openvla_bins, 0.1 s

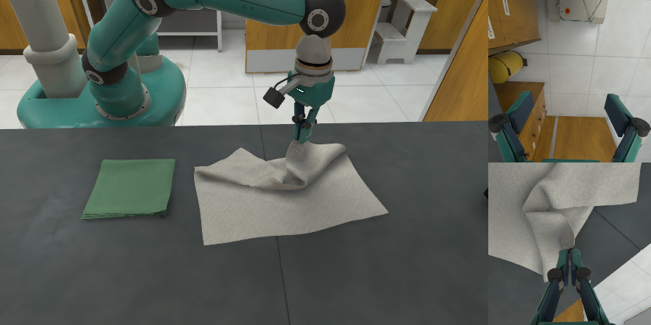R 118 -58 645, 0 73 68, -68 -50 54, 2. L 12 -451 856, -2 73 69, -5 -69 73, 96. Camera 1350, 2 -73 -69

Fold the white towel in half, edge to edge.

139 127 115 123 130 118 12 128 128 128 128 128 128 255
